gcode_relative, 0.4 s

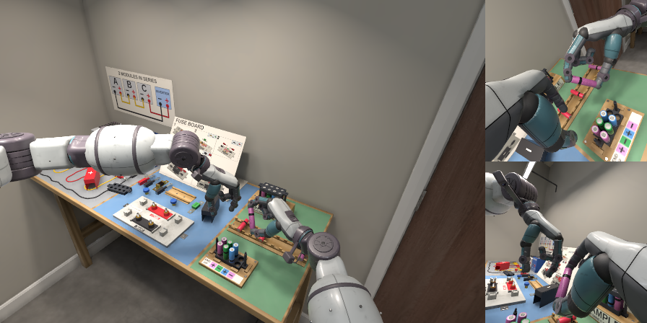R 728 4 1036, 7 80 -60, 55 47 69, 40, tips 21 15 153, 22 95 154, 9 56 78. L 706 108 1038, -9 -2 -100, -85 52 6, 24, tips 21 -27 153, 22 -89 155, 9 -54 92. Base. Camera 144 -287 1622, 75 44 -50, 52 -85 4

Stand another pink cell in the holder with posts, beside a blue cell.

T1 G91 G1 X-13.1 Y20.9 Z11.5 A2.6 B-5.1 C5.2 S25.0
T2 G91 G1 X31.3 Y33.1 Z31.3 A-7.9 B11.7 C7.5 S24.9
